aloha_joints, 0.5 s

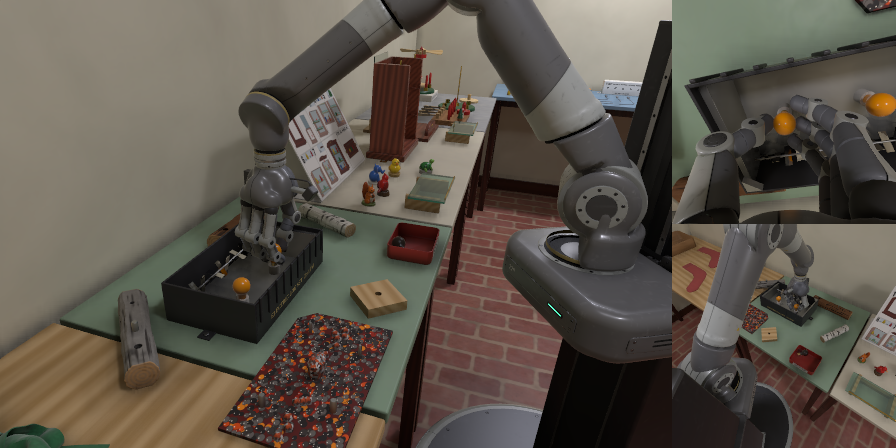R joints 36 32 12 98 -24 60 -81, 563 -255 63, 0 0 -100, 71 71 0, 27, tips 0 -25 176, 30 16 178, 0 25 178, -30 17 178. Torso joints 623. Base. Camera 618 626 528, -18 -89 -43, -98 19 2
[0.630, 0.558, 0.211, 1.710, -0.427, 1.040, -1.418, 0.18, 0.000, -0.025, 0.176, 0.030, 0.016, 0.178, 0.000, 0.025, 0.178, -0.030, 0.017, 0.178, 0.623, 0.000, 0.000, 0.000]

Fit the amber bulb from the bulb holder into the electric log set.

[0.444, 0.550, -0.032, 1.710, -0.257, 1.032, -0.459, 0.08, 0.000, -0.019, 0.173, 0.030, 0.017, 0.178, 0.000, 0.016, 0.176, -0.030, 0.016, 0.178, 0.623, 0.000, 0.000, 0.000]
